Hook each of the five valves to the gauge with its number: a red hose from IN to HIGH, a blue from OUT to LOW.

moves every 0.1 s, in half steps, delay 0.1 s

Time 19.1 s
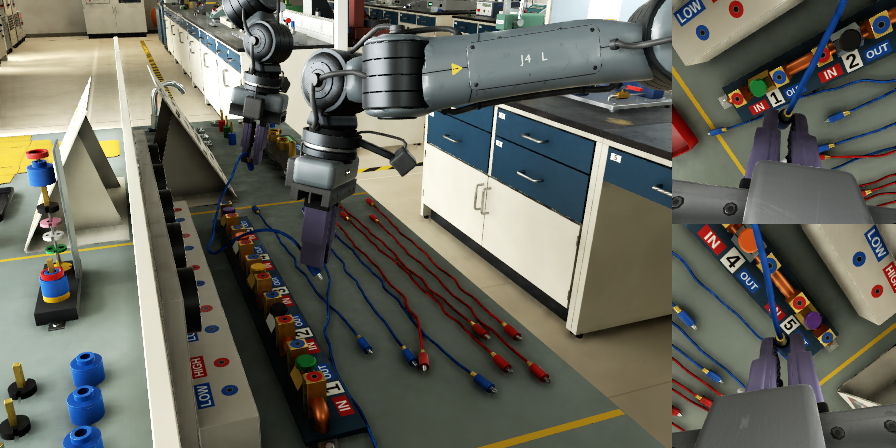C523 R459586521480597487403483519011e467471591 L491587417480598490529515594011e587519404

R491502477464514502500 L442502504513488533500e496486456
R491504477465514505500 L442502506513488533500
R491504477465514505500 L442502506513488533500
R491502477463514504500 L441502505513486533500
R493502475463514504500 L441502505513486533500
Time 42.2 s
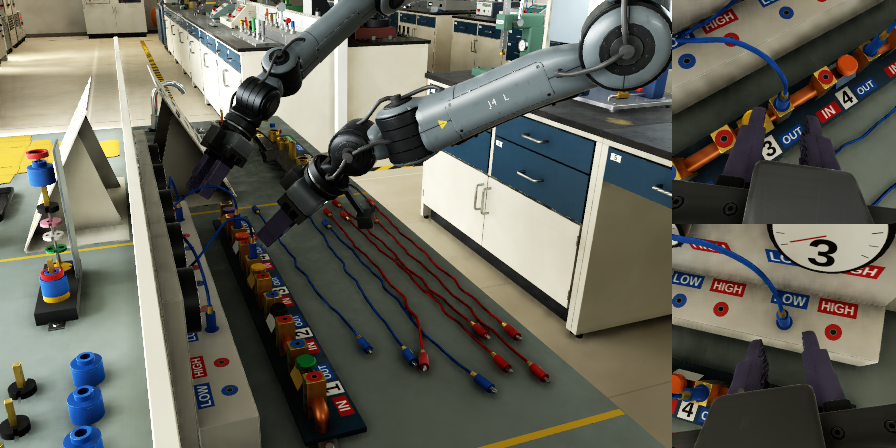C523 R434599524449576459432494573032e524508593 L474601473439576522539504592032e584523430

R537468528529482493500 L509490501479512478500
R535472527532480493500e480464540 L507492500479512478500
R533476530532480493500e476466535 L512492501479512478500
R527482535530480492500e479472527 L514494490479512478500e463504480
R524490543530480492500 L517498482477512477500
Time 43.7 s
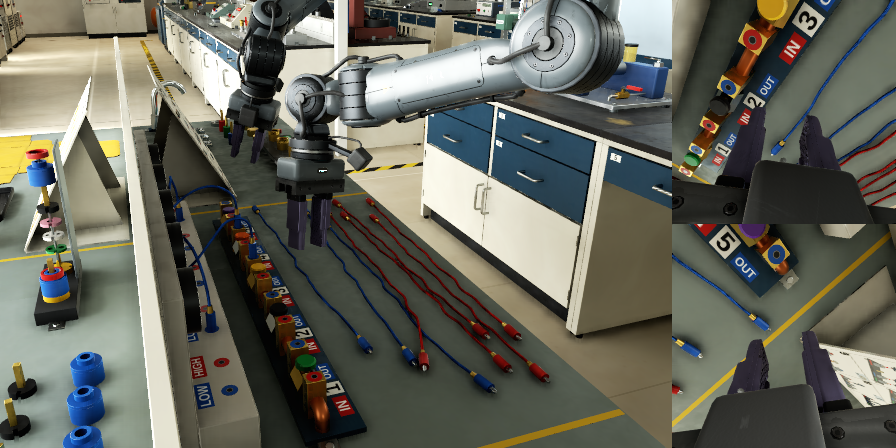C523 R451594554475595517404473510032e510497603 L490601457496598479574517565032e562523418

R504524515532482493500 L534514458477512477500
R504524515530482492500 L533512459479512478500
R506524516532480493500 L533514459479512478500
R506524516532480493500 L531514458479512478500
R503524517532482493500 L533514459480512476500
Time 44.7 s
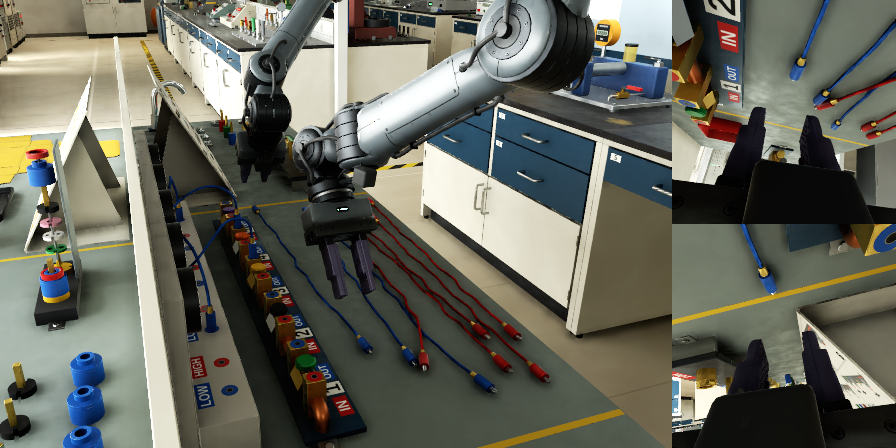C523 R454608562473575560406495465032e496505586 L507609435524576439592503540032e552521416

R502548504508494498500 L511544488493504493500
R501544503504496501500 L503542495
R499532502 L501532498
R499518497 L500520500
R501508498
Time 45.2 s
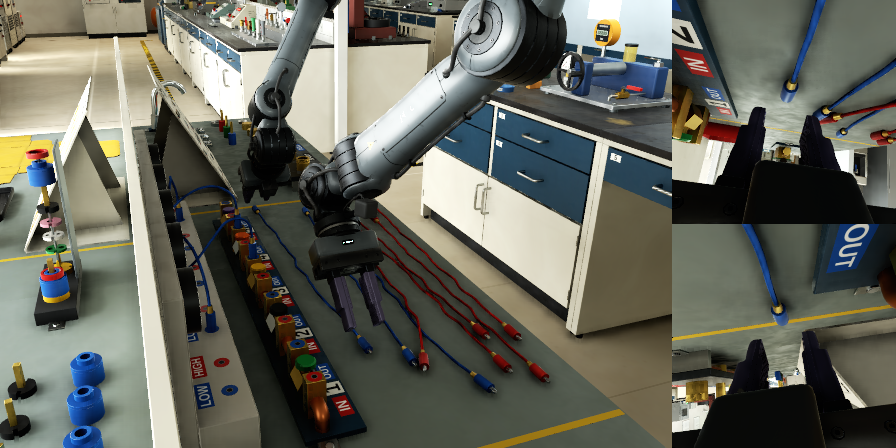C523 R454619564471570565409500460032e492509575 L510620431526571434593500537032e548521424

hold
hold
R499506502500500500489 L500506500500500500489
R499514502 L499512502
R499516502 L499516502
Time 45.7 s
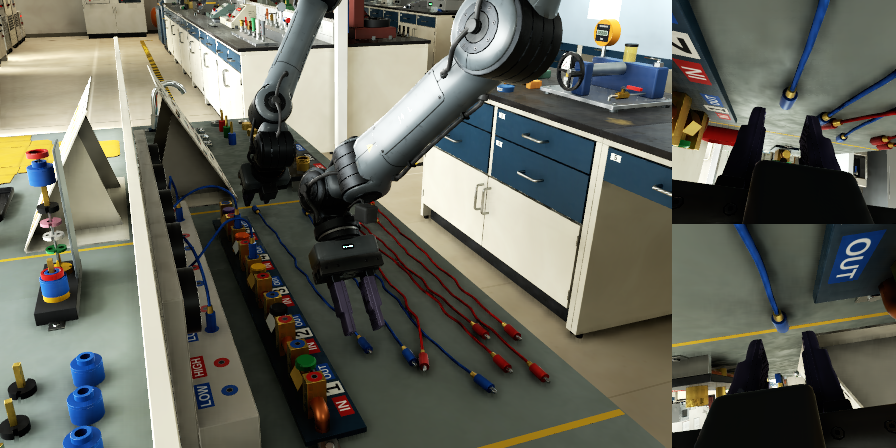C523 R454621564471571565409500460032e492509573 L510621431526571434593501537032e547520426

R498516499 L500516500
R499514497 L500514500
R500510500 L500512500
R502508501 L500508500
hold
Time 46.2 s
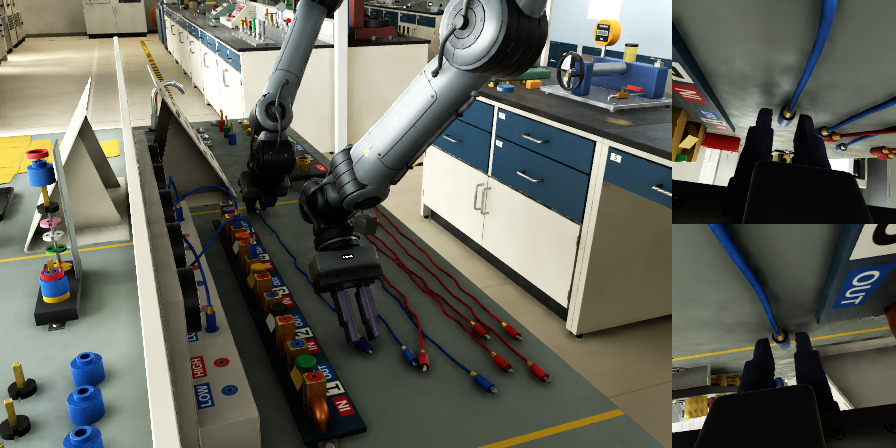C523 R454625564471570565409500460021e492510570 L510625431526571434593501537021e545520431

R501502498
R500500500500500500479 L500500500500502500479
R500500500
hold
hold
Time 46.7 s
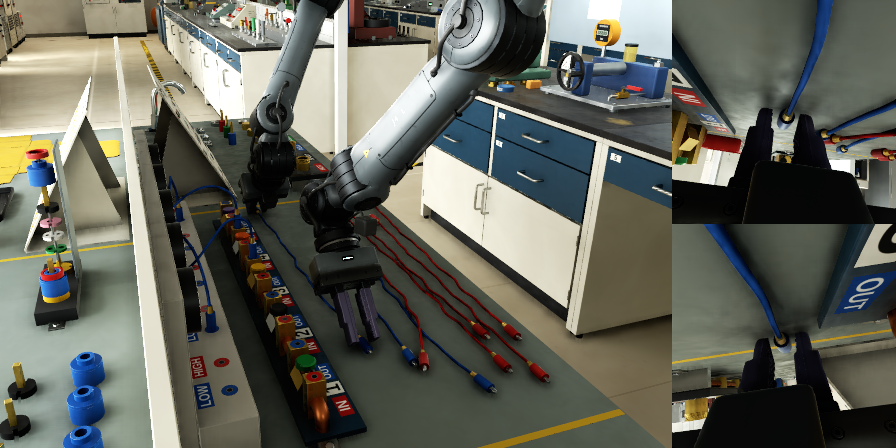C523 R454626564471570565409500460012e492511569 L510626432525571434593501536017e545520431

hold
hold
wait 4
Le490496493
hold
Le483496496
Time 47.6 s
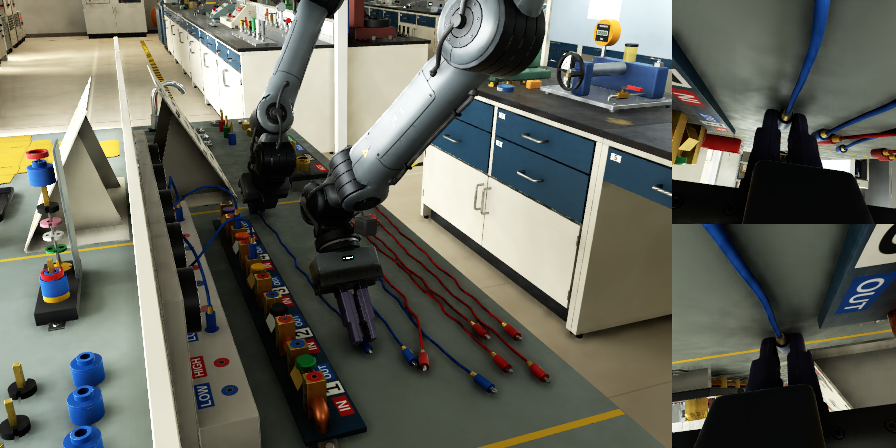C523 R454626564471570565409500460011e492511569 L510626432525571434593501536011e544519430

hold
Le479492505
R502494501 L502496501
R500486500 L500488500
R501474498497502501500 L500472500503498499500
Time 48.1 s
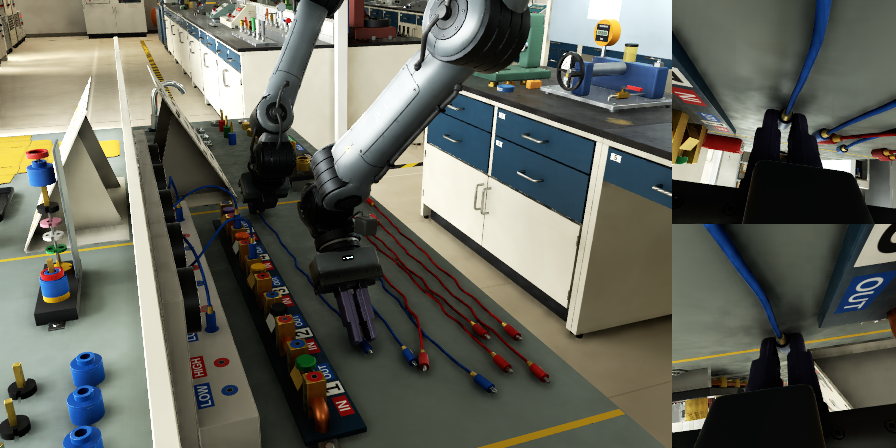C523 R454625564471570565409500460011e492510569 L510625432525571434593501536011e540518430

R500458493494504501500 L496456495503496502500
R499442484489508502500 L488444489507494507500
R498432474483512503500 L484434484511494512500
R498428464477514506500 L477426477516490516500
R498426457471518507500 L472424471520488521500
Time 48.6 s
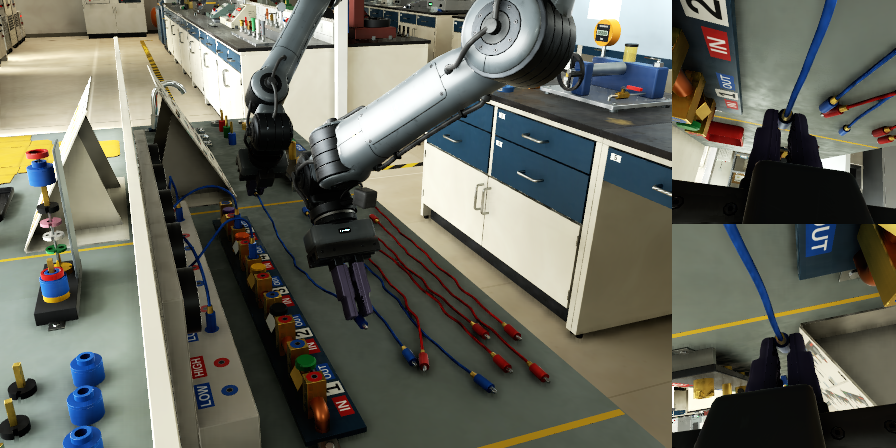C523 R454612560474576560406495465011e495507582 L508612430523576439592503539011e551520416

R497426454468520507500 L468424469521486522500
R497426452468520507500 L470426470521486522500
R496434449468522507500 L472434474522486525500
R498446443468522507500 L474444475522488525500
R499462434467520509500 L480462479523488523500
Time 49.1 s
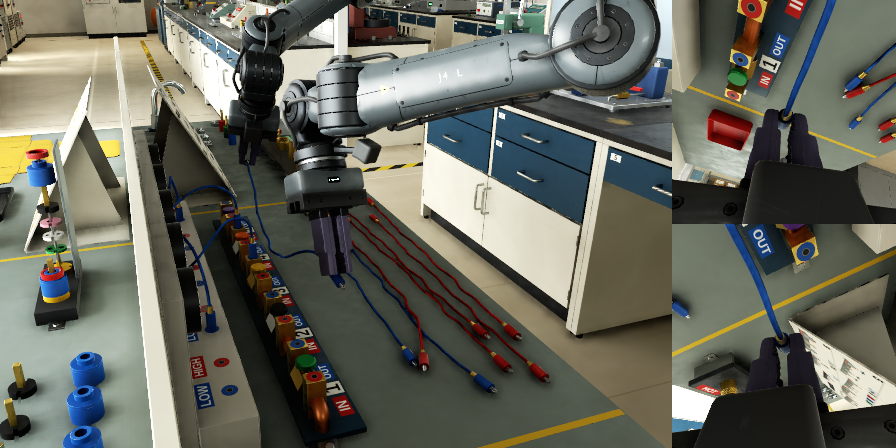C523 R453592547477589540403481486011e511508589 L500592422512590459584512552011e569520405

R496476425467520509500 L484478484523486523500
R496490417468520507500 L488490489522486525500
R496498410468520507500 L491496489522488525500
R496500410466520508500 L492500490523488523500
R495500412466520508500 L492502494523486523500e540498513
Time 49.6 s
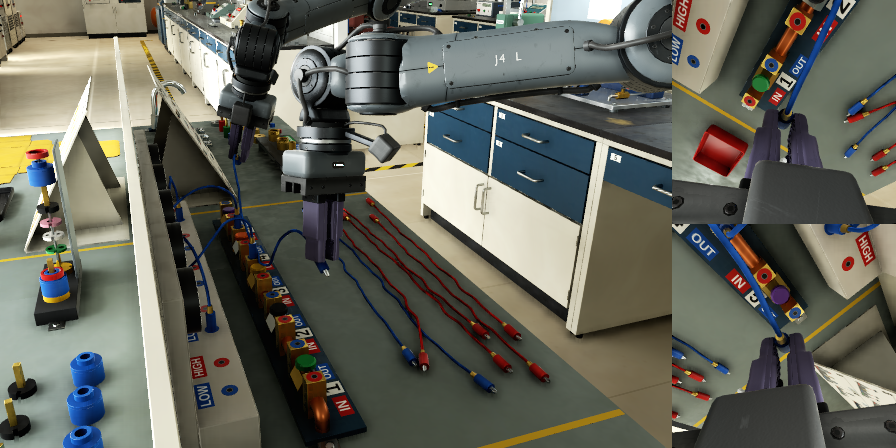C523 R452586526476596517404473512011e519514582 L496586418495598480574517565011e583520406

R497502413467520509500e484502491 L492502494523486523500e536496510
R496502410467520509500e480500494 L492500490521488522500e537494513
R495500412466520508500e482500490 L491500492523486523500e536492510
R497500413467520506500 L492502494523486523500
R496500410468520507500 L491502492523488523500
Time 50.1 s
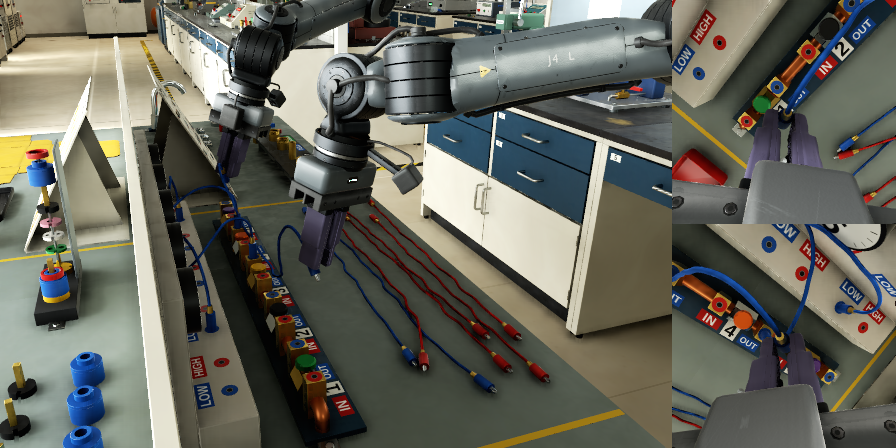C523 R451587502469595492411474539011e515515579 L493587416475597499561516578011e593518409

R496502410467520509500 L493502493523488523500
R495502412467520509500 L493500493522486525500
R495500412467520509500 L493500493522486525500
R497500408466520508500 L491500492523486523500
R498502411467520509500 L491502492523488523500
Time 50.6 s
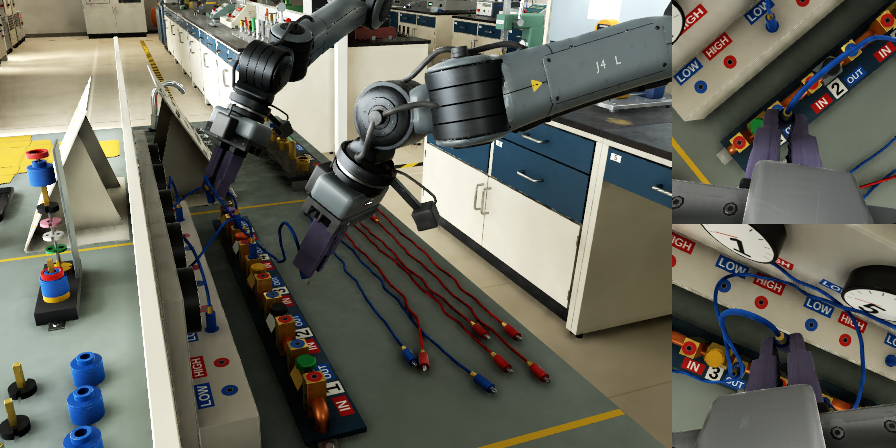C523 R449587477458586471423484561011e513518571 L491587414453587515547511587011e601516413

R496506417470518508500 L493506493521488522500
R496514425473516508500 L493514493518488520500
R499530441478512504500 L493528495514490515500
R500546461486508503500 L497546498510494510500
R499556480492506502500 L498556499505498506500
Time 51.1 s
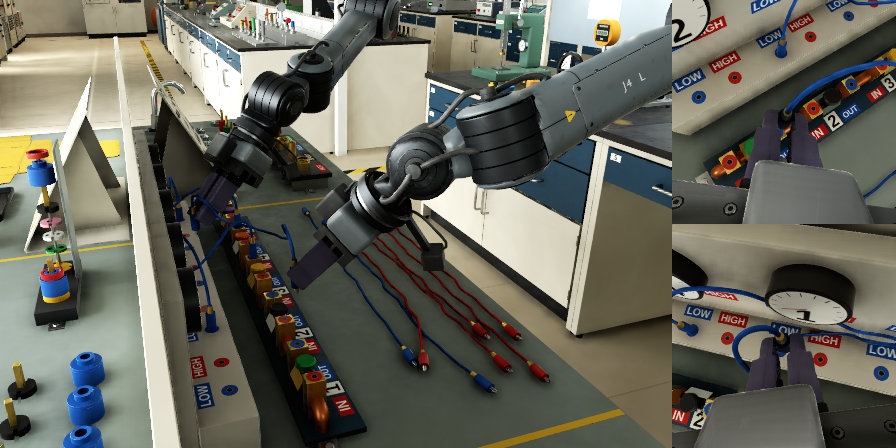C523 R448591456447573457434498576011e516522556 L489591412436573524536502593011e603516416

R498558492 L498558499
R501548498 L500548500
R502532501 L499532502
R502518501 L500516500
L500504500
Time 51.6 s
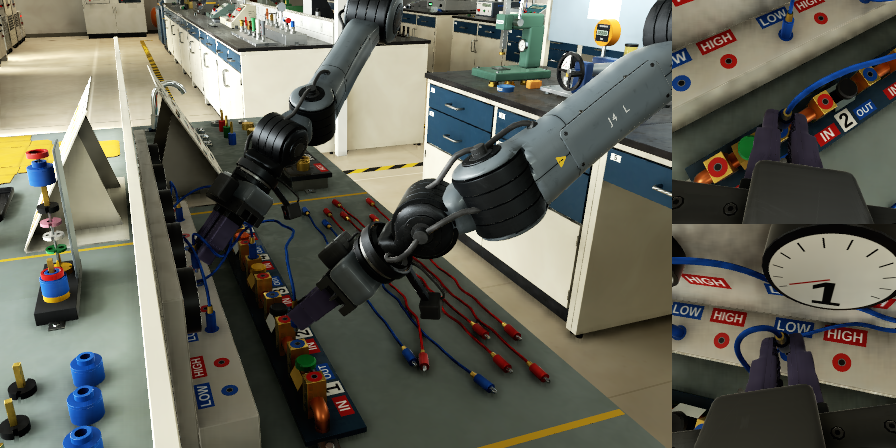C523 R448604453446571455437500577011e516523547 L489604412434571525535500594011e597518416

hold
hold
hold
R499506502 L503506499
R499512502 L504514498
R500514500 L501514498
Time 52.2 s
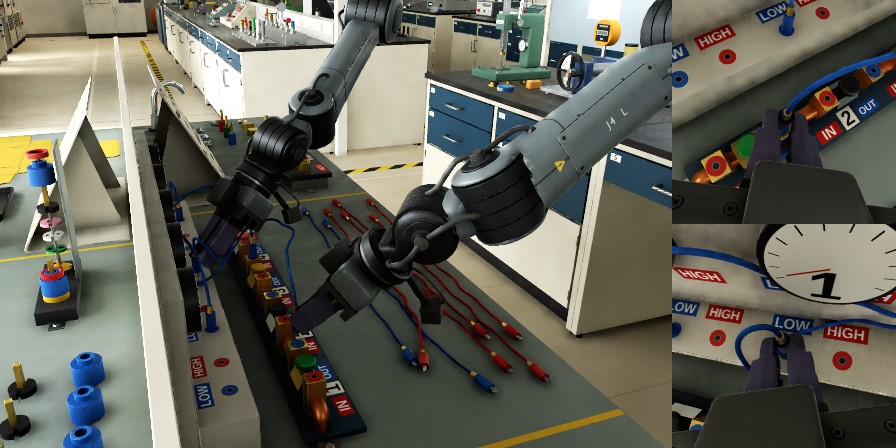C523 R448606453446571455437500577011e516523547 L489605412434571525535500594011e597518416

R500512500 L500512500
R500512500 L500512500
R502512501 L502512501
R502514504501500498500 L502512501499500497500
R504518508504500498500 L506518502
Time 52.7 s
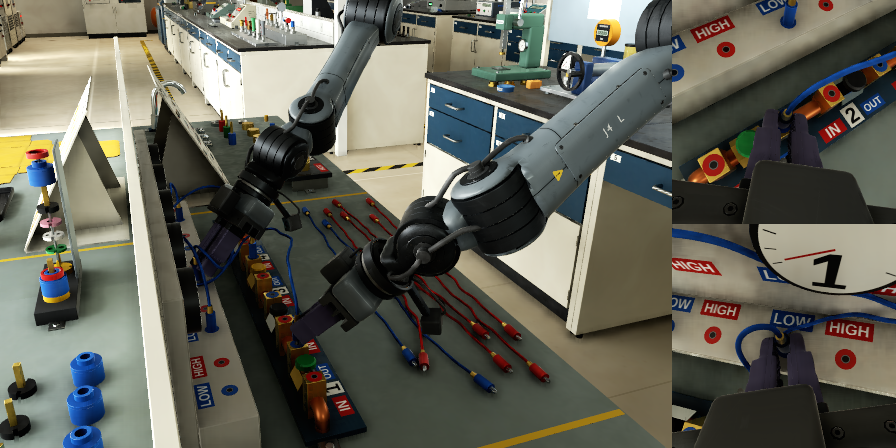C523 R448608453446571455436500577011e516522545 L489608412434570525535500593011e595519416

R506522509505500496500 L508520503499498494500
R508526513 L512522503
R510528514506500495500 L512526503498500492500
R511532515 L514528505
R511534515509500494500 L514528505
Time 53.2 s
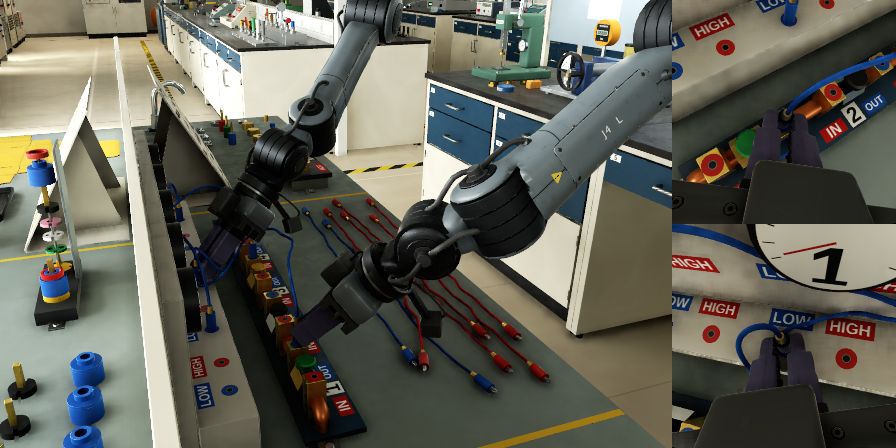C523 R448609453446571455436500577011e516522545 L489609412434570525536500593011e595519416

R511534515 L515530506498498489500
R510536517 L514532505
R512536518 L517530504
R514538519508500491500 L518532505
R515540520 L521534505498500489500
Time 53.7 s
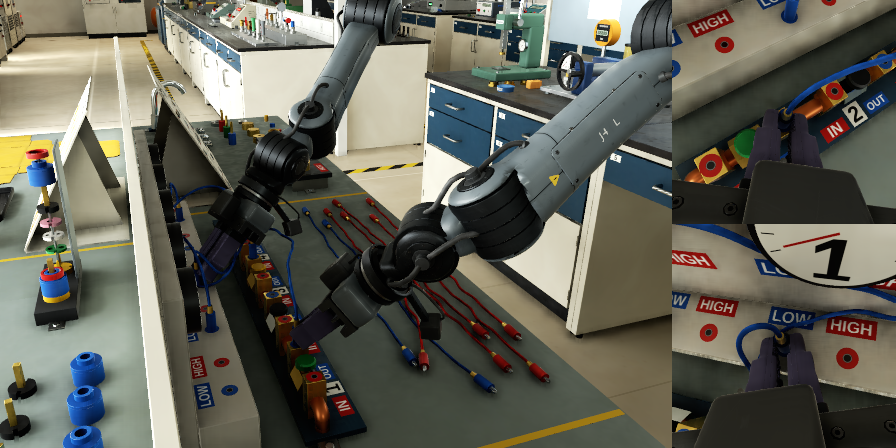C523 R448610453446571455436500577011e516522544 L489610412433570525535500594011e595519416

L521536505
R515538520 L521532505
R510526514509500494500 L515522503498498492500
R506514509505500496500 L509510501499498494500
R502504504501500498500 L503502499499500497500
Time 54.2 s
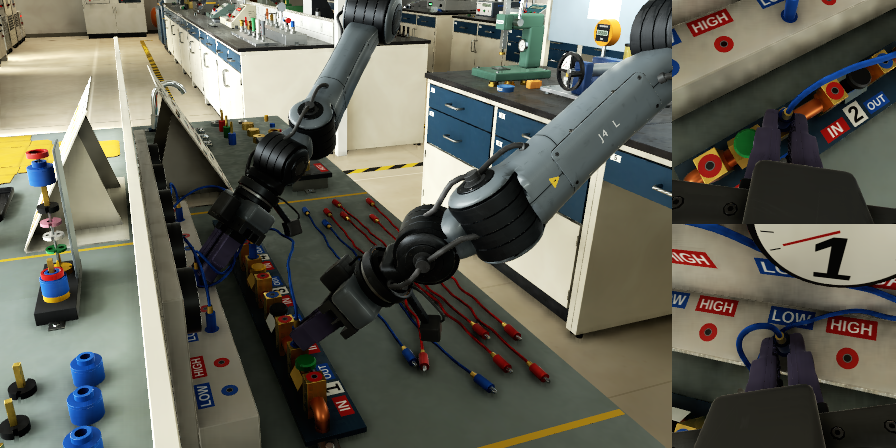C523 R448610453446571455436500577011e516523544 L489610412434570525535500594011e595519416

R497496501500502500500 L498496499500500500500
R498494499 L498494499
hold
hold
R498494499497500501521 L498494499501500503521
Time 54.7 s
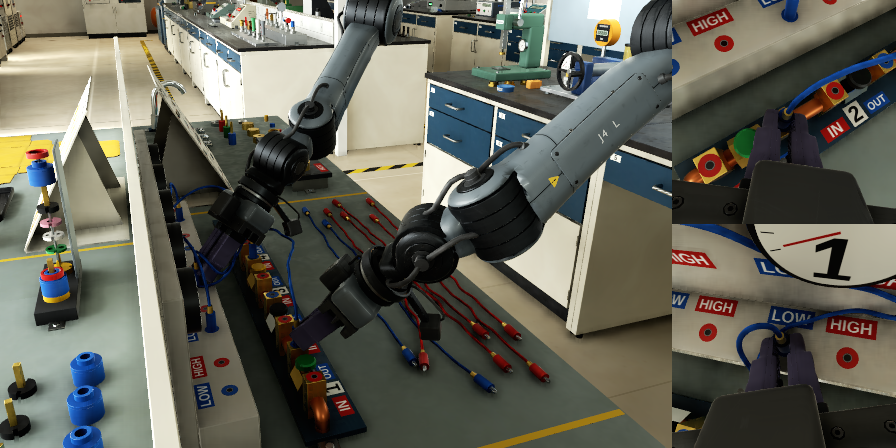C523 R448610453446571455436500577011e516523543 L489610412434571525535500594011e594520416

hold
R498494499499500502500
hold
hold
hold
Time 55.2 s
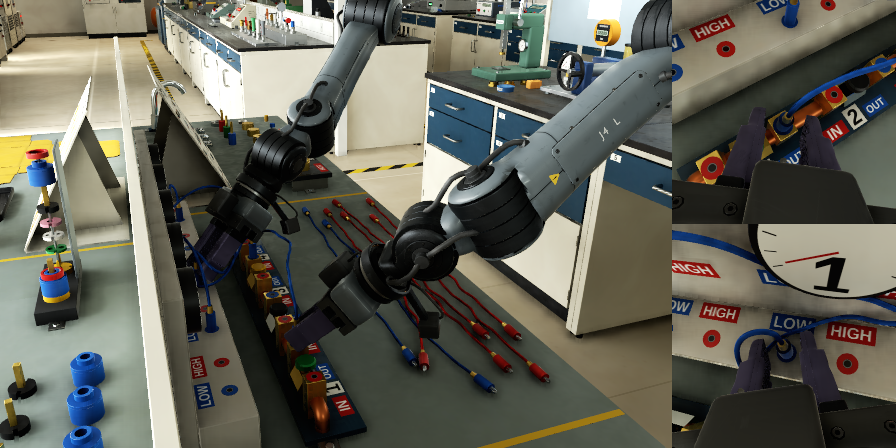C523 R447609453445570455436500577032e516522544 L488609412433570525535500594032e594519416

R507500505 L506498499
R510490510 L512490493
R522476517503498499500e507500539 L523480491497502498500
R535462527507496497500 L532470493495504494500
R544454535512494496500 L533466494491506492500
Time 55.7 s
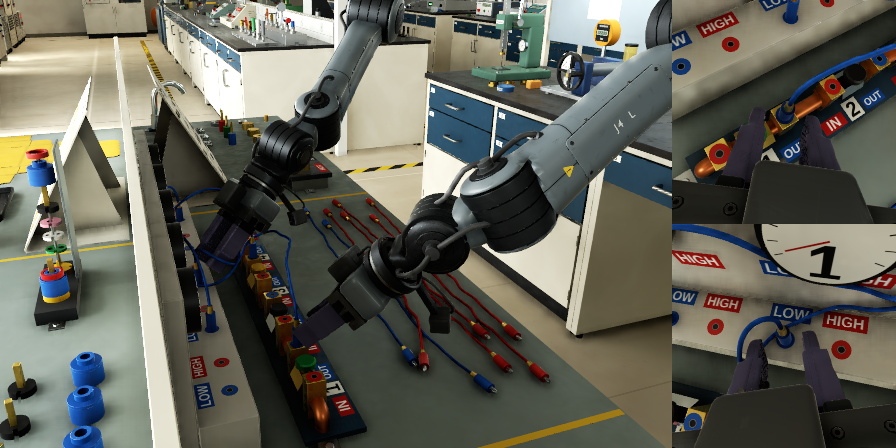C523 R451605456446571455435499576032e517523548 L492606410434571524536501593032e598518415

R553450539519488494500 L532470495487508487500
R557450541526484494500 L526476498481510482500e524490497
R550456547530482492500 L518484505478514480500e513494499
R541468553533482491500 L516492509477514477500
R531480560533482491500 L516496509475514476500
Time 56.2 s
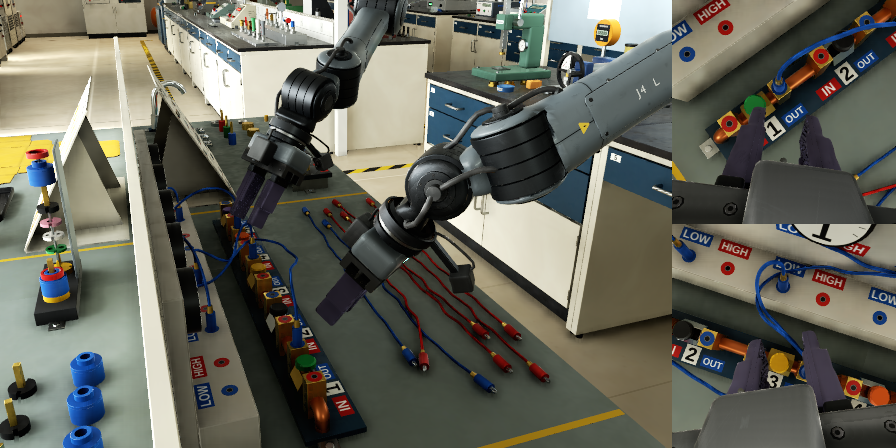C523 R466592469457585468425486564032e520520567 L500599410451585516547510588032e606514413

R523492572533482491500 L519498508474514477500
R515500581534480489500 L519502511476514479500
R511504583534480489500 L519504511477516477500
R510508582533482491500 L519504511475516476500
R511512583533482491500 L519506511475514476500
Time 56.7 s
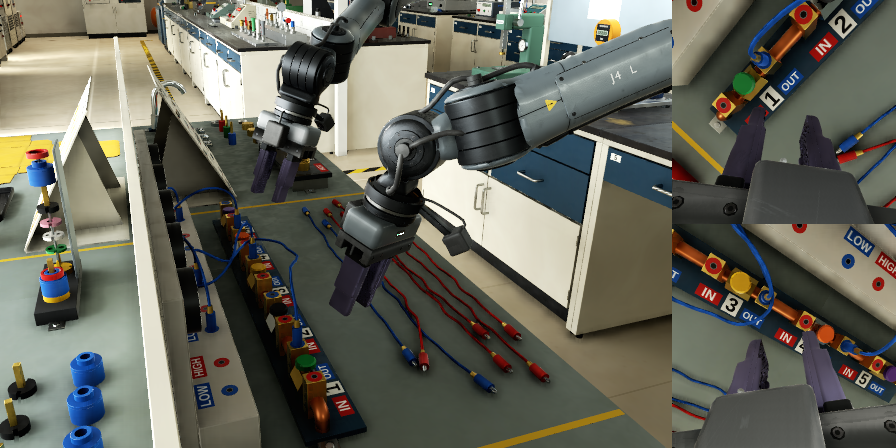C523 R471591488469594487414477545032e520517576 L505599413470595502560518578032e605514411

R511516583533482491500 L521510512477514477500
R511518580534482489500 L521510512477514477500
R511520580534482489500 L523512513474514477500
R512522578533482491500 L521512515474514477500
R511522580533482491500 L523512513477514477500
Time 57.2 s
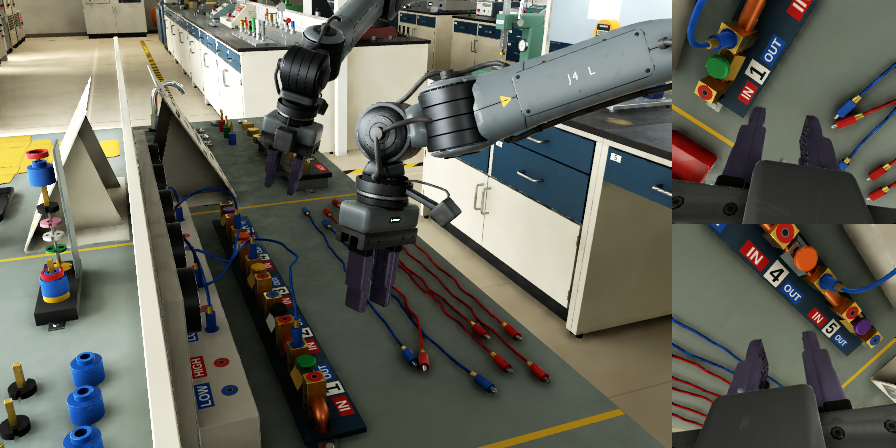C523 R474595510477597513406475522032e521514582 L511602416490598482574520564032e597514400

R511522580533480491500 L523512513477514477500
R513522579531480490500 L523512513475514476500
R512520578534482489500 L521512512477516477500
R511520580534482489500 L521512515477516477500
R512522578533482491500 L523512513475514476500
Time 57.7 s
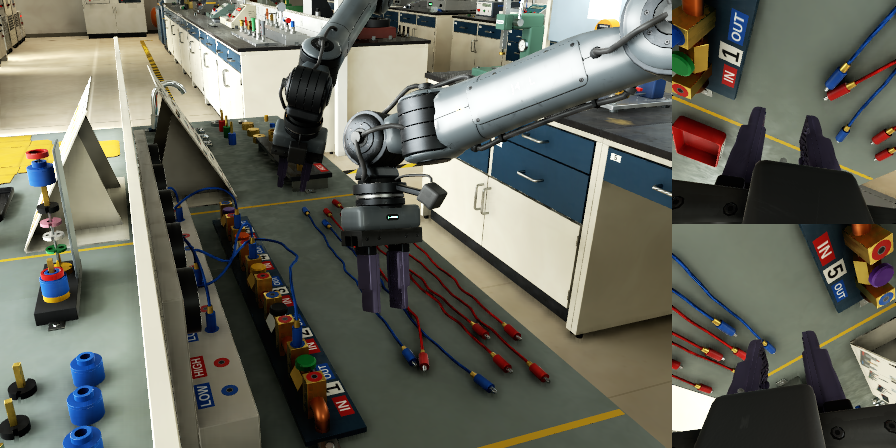C523 R477601532481590539402481497032e517511586 L517605419506592460586515549032e580515393

R512522581533482491500 L521512515477514477500
R512522578531482490500 L521512515477514477500
R513524577531482490500 L520512514477514477500
R511528568527484492500 L518520512480512479500
R508536556523486494500 L515530510482510483500
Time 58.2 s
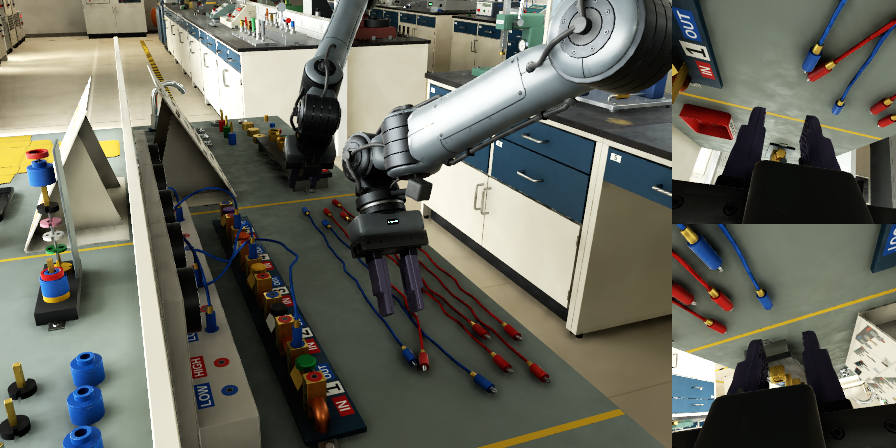C523 R481608554480577561403494476032e511509588 L522609423518577439594505534032e566518399

R507544536516490494500 L511538505488506489500
R504548519509496497500 L505544503495504494500
R503542507 L503540502
R502530501500500500500 L502530501
R500516500 L500518500500500500500
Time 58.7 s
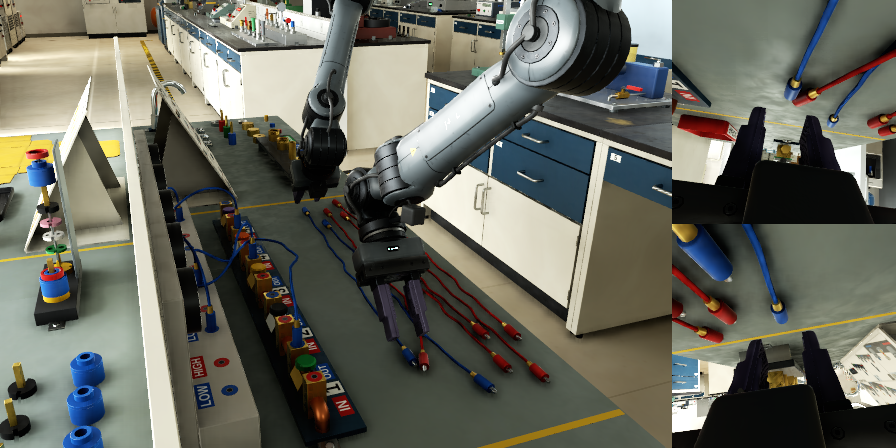C523 R482620562478570568405500469032e507512581 L525620424521571432596500530032e559521411

hold
hold
R501500498
hold
R500504500500500500489 L500504500500500500489
R500512500 L499508502
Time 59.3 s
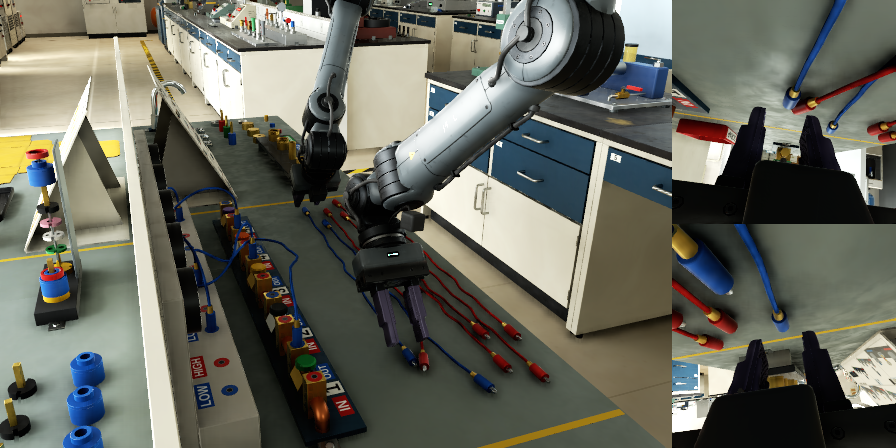C523 R482620561478571567405500469032e507512580 L525621424521571432596500529032e558521411

R501516498 L497510501
R501516498 L497512501
R498516499500502500500 L498512499
R498514499 L497508501
R500510500 L498506499
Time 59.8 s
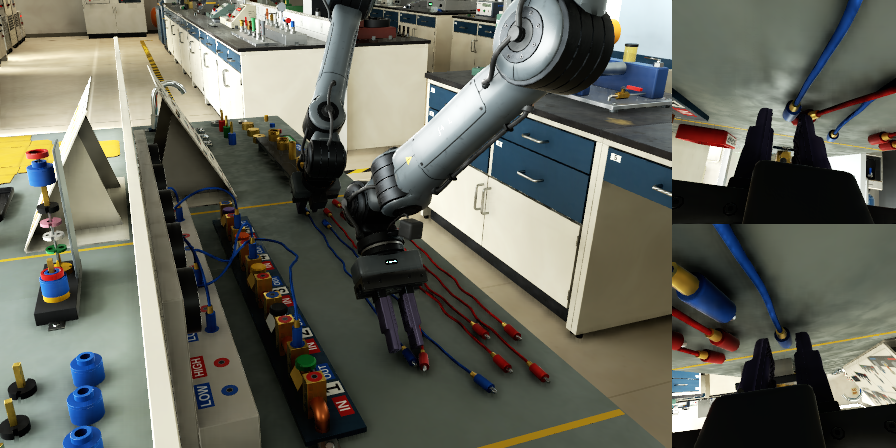C523 R482625561479570568405500470021e507514576 L524624424521570432596500529022e557521414

L496506499
hold
L500504500
L501506498
R500502500 L500506500
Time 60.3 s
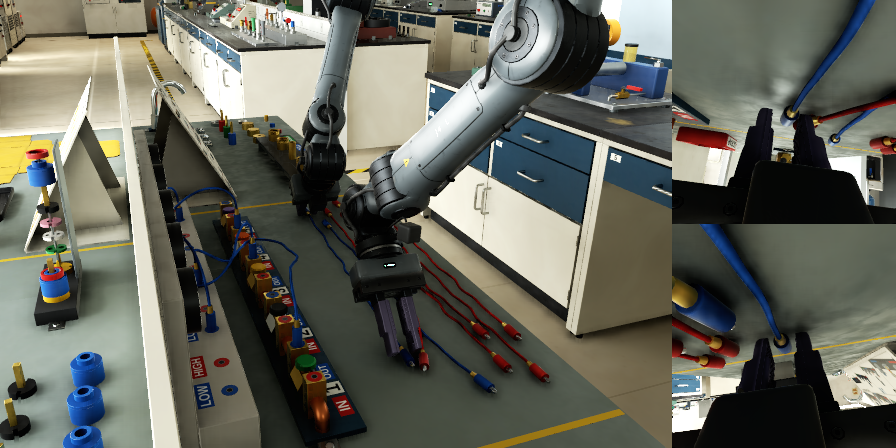C523 R482626561479571568405500470021e507514576 L524625424521571432596500529021e556521415

L500504500500502500500
L500502500
hold
hold
R500498500500500500479 L500500500500500500479
hold
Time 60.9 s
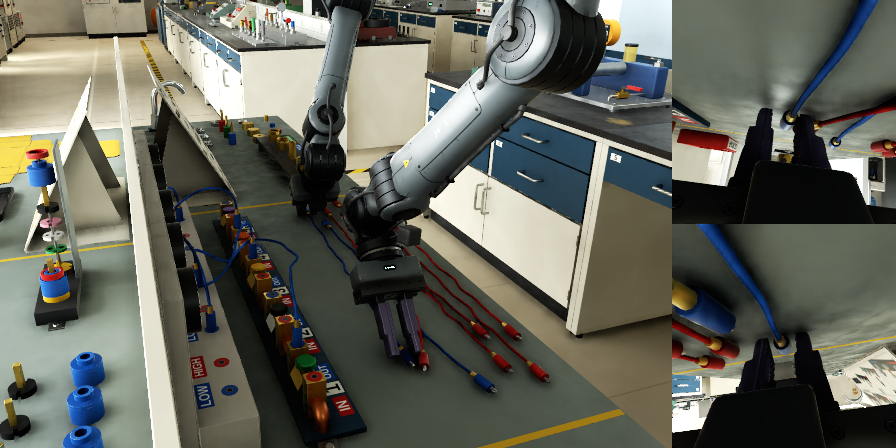C523 R482626561479571568405500470021e507514576 L524626424520571432596500529021e556521416

R500500500
hold
hold
hold
hold
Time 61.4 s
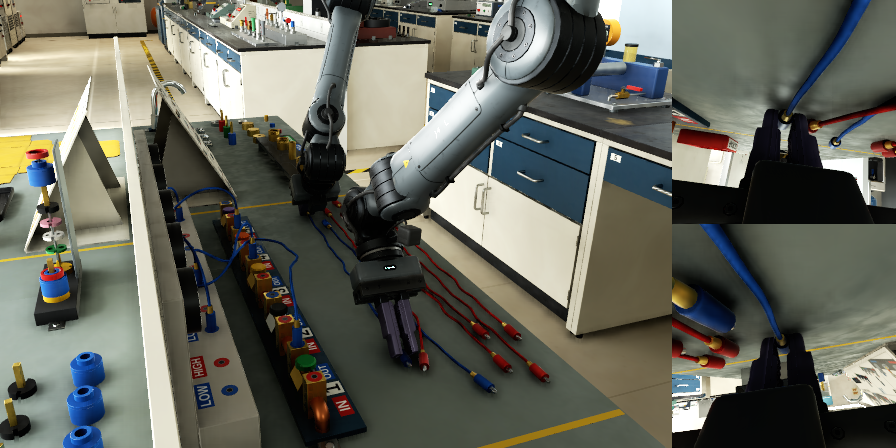C523 R482626561479570568405500470011e507514576 L524626424520571432596500529011e556521416

hold
R500492500 L500492500
R500484500 L500482500
R499472494497500501500 L498470499502498501500
R499460484494502501500 L497462498504496505500
R500456468487506501500 L493458493508492510500
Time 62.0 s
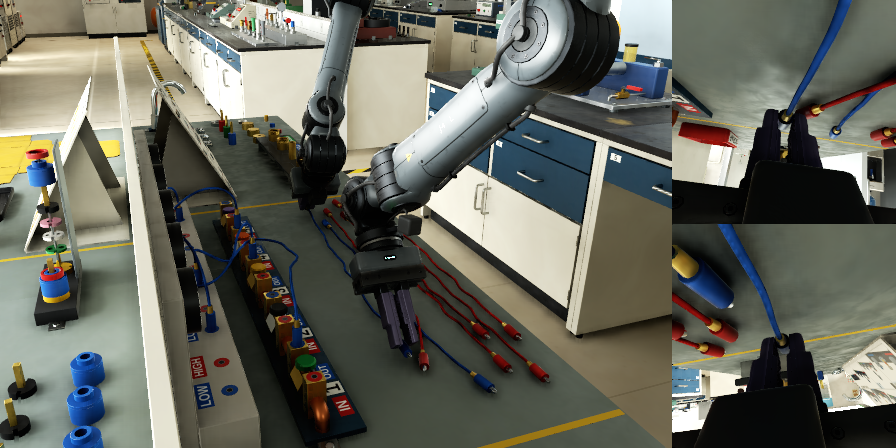C523 R482621560479572566405499470011e507513579 L523621424520572433596501529011e557521412

R500458451482508502500 L488458489511488515500
R498464436476510503500 L483464486517484521500
R496468425471512504500 L480468484519480525500
R497470420468514505500 L478470483518480527500
R497470420468514505500 L479470485518480527500
